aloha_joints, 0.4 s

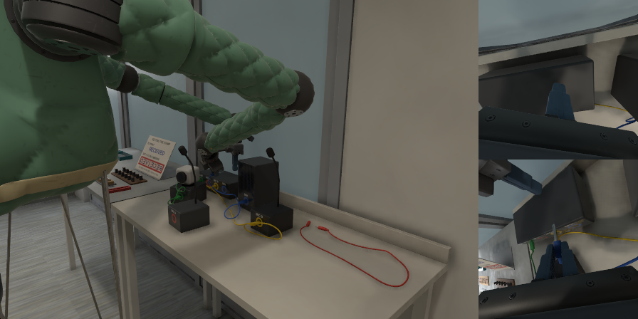R joints 76 -2 -112 81 -147 44 -55, 761 366 129, 50 45 -74, -1 -85 -53, 12. L joints 76 44 -100 72 86 -68 6, 902 402 116, -1 0 -100, -40 -92 0, 0. Torso joints 887. Base. Camera -88 -784 539, 63 74 -24, 76 -65 0
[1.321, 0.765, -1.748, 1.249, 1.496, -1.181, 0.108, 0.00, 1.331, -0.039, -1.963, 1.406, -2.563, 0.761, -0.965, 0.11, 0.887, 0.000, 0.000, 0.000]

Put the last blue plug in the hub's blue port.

[1.312, 0.762, -1.746, 1.241, 1.491, -1.169, 0.106, 0.00, 1.315, -0.043, -1.967, 1.392, -2.577, 0.755, -0.962, 0.00, 0.887, 0.000, 0.000, 0.000]
